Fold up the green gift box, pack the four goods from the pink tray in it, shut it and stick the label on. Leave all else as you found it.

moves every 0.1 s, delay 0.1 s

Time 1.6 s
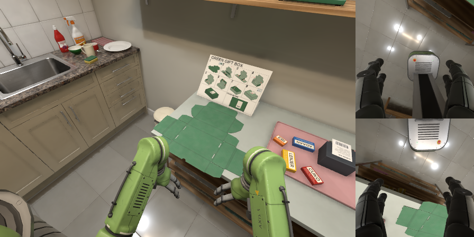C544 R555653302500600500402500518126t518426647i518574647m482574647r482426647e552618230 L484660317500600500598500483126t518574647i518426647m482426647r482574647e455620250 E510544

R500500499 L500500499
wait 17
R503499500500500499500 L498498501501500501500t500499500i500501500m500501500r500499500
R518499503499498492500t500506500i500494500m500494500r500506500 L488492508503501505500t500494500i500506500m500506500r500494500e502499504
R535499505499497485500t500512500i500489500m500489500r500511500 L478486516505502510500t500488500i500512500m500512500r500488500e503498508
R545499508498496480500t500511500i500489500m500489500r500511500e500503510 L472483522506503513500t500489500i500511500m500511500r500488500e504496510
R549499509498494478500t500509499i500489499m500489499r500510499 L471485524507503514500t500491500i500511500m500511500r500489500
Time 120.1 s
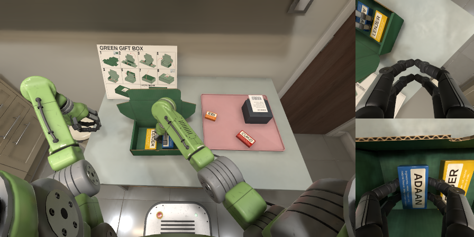C557 R489686340500600500400500499050t518465646i518531646m482532646r482466647e531617275 L411652339522597508416523451000t519506646i518493646m482493646r482506646e437607269 E500557

R501499500
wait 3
R501500499t500507499i500489498m500488498r500514497
Rt500499500i500499500m500499500r500501500
Ri500501500m500501500r500499500
Rt500499500i500501500m500501500r500499500 Lr500497498
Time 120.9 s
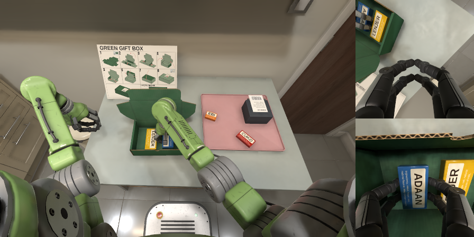C557 R489687340500600500400500499054t518463646i518533646m482533646r482464647e531617275 L411652339522597508416523451000t519506646i518493646m482493646r482506646e437607269 E500557

Rt500498500i500502500m500502500r500499500
Rt500497500i500502500m500502500r500498500 Lm500503498
Rt500492500i500511500m500510500r500491500
Rt500487500i500515500m500515500r500487500
Rt500487501i500516500m500516500r500486500
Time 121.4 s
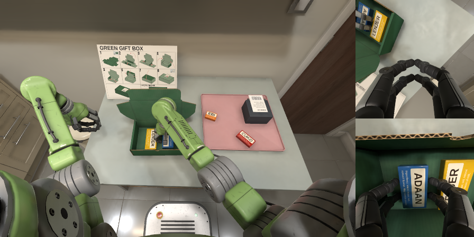C557 R489687340500600500400500499071t519455646i518542647m482542647r482456647e531617275 L411652339522597508416523451000t519506646i518493646m482493645r482506645e437607269 E500557

Ri500513500
Rt500497500
hold
Ri500503500
Ri500503499
Ri500502499
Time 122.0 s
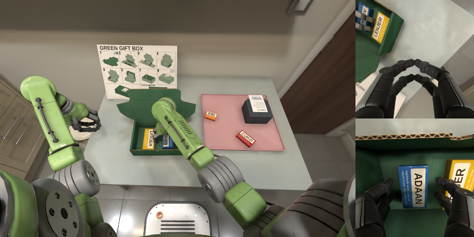C557 R489687340500600500400500499091t519447647i518554647m482552647r482447647e531617275 L411652339522597508416523451000t519506646i518493646m482493645r482506645e437607269 E500557

hold
R501492499
R501480499i500501500
R499467499i500499500
R496458499
R496453499i500498501
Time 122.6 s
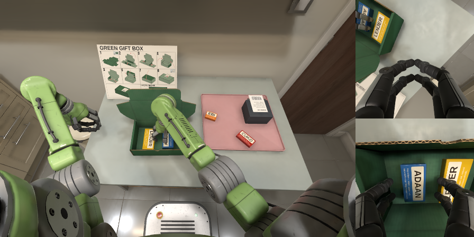C557 R489677340500600501400500499091t519447646i518555646m482552647r482447647e531612275 L411652339522597508416523451000t519506646i518493646m482493645r482506645e437607269 E500557

R498454499
R511464498499497500500i500499500 Lm500504499
R531480497499494500500
R548493496499492500500
R555499496499491499500e523511486 Le500499501
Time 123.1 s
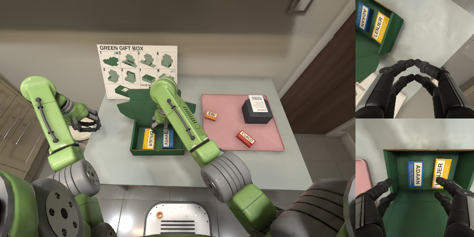C557 R496660339499600501400499494090t519447646i518553646m482553647r482447647e536607272 L411652339522597508416523451000t519506646i518493646m482493646r482506645e438607269 E500557

R556501496500491499500
R556502496500491499500
R556500496499490499500
R557501497499490499500
R557501499500490499500
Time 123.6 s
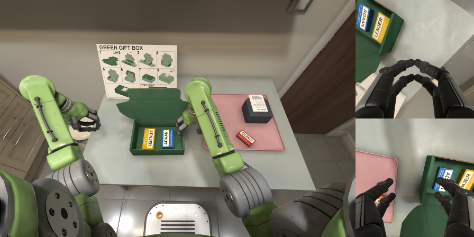C557 R521659338499600500402499479090t519447646i518553646m482553647r482447647e544611266 L411651339522597508416523451000t519506646i518493646m482494646r482506645e437606270 E500557

R557501501500490499500
R555500506500489499500
R552500510500489499500
R552501512500489499500
R553502512500488499500
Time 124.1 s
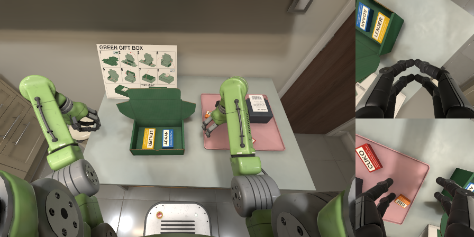C557 R552660341499600500409499459090t519447646i518553646m482553647r482447647e552613266 L411651339522597508416523451000t519506646i518493646m482494646r482506645e437606270 E500557

R553504509500487499500
R552506503501487499500
R552509497501487499500
R553510493501487499500
R542508493500490499500
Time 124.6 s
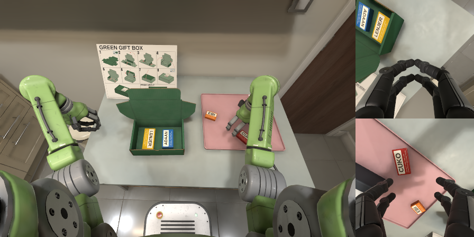C557 R579663343499600500421499439090t519447646i518553646m482553647r482447647e559617271 L411651339522597508416523451000t519506646i518493646m482494646r482506645e437606269 E500557

R522504496
Lm500503499
hold
R499500499
R501509499t500505500i500494500m500494500r500505500
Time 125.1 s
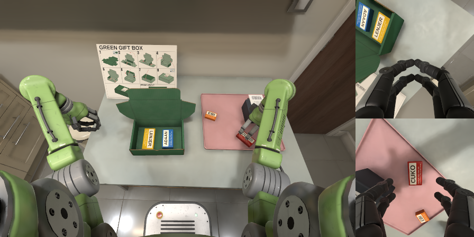C557 R587665342500600500425500434090t519447646i518553646m482553647r482447647e561617271 L411651339522597508416523451000t519506646i518493646m482493646r482506645e437606269 E500557

R504525499501499500500t500511500i500488500m500489500r500510500
R505535499t500511500i500487500m500488500r500511500
R504537499t500508500i500488500m500488500r500511500
R502532499t500504500i500488500m500488500r500512500
R501528498t500504500i500488500m500488500r500512500
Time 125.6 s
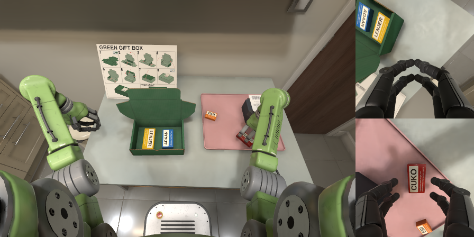C557 R588679342499600500425499433063t519459647i518539646m482539647r482460647e561624270 L411651339522597508416523451000t519506646i518493646m482493646r482506645e437606269 E500557

R500519498t500507500i500488500m500488500r500512500
R500509499t500512500i500500501m500499500r500505499
Rt500512500i500504500m500503500r500500499
Rt500500499i500495499m500495499r500505499
R500500499t500502498i500484496m500483496r500514497
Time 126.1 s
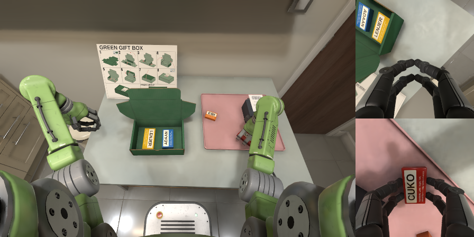C557 R588686342500600500425500433046t519471647i518533647m482533647r482469646e561626270 L411651339522597508416523451000t519506646i518493646m482493646r482506645e437606270 E500557

Rt500508497i500475493m500473492r500522494 Lr500496499
Rt500513496i500477493m500475492r500525492
Rt500513497i500479494m500477493
Ri500480494r500526492
hold
hold
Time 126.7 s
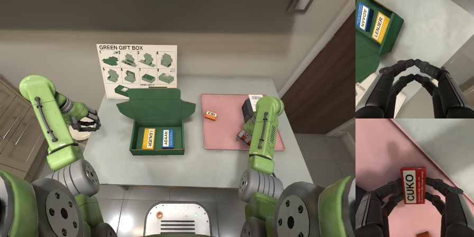C557 R588686342500600500425500433042t518469646i518528646m482528646r482470646e561626270 L411651339522597508416523451000t519506646i518493646m482493646r482506646e437606269 E500557

R500480499e501489502
R500461499
R501451500
R498454499499500500500
R490459501499502500500
